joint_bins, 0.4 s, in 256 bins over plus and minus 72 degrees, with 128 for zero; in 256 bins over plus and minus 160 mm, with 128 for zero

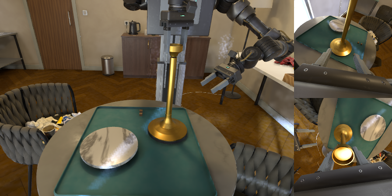R joints 117 4 -113 87 -70 28 -42, 544 -54 1122, 0 0 -100, 56 -83 0, 60. L joints 37 45 -50 114 -47 -8 -124, 488 112 955, 26 -79 -55, -95 -32 0, 70. Torso joints 810. Base. Camera 1194 -124 1250, -89 -4 -46, -5 100 2

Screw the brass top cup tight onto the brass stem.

128 128 127 128 129 128 220 128 128 128 128 128 128 128 128 161 128 128 128 128
